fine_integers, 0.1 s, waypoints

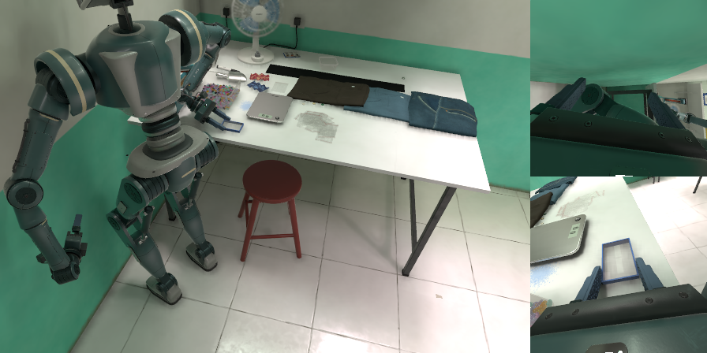R -13 -339 768, -80 -37 -47, -42 91 0, 59. L 79 344 608, 80 -57 -18, -8 -41 91, 110. Base. Camera -951 589 1694, 44 -58 -68, -77 -63 4
-1299,-33893,76769,4426,-20227,2659,5929,7909,34366,60781,17848,5162,9593,11000,0,0,0

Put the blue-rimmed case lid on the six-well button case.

-1305,-33881,80356,4421,-20254,2666,4972,7911,34374,60782,17851,5159,9596,11000,4,-9,-5
